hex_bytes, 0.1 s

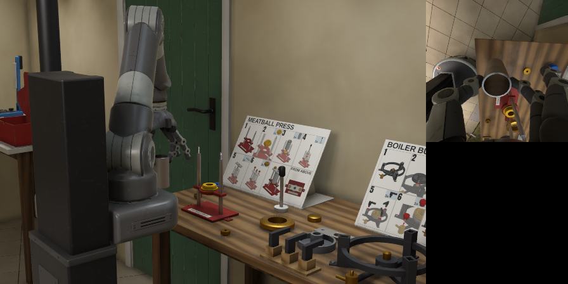R -183 485 1975, 4 100 3, 76 -4 65, 50, tips 0 -39 175, 30 97 175, 0 34 178, -30 97 175. Base. Camera 654, 0 21 98, 100 0 0

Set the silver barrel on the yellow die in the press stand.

800800800800800800C598008008008007E88088008008008007E8808800800800
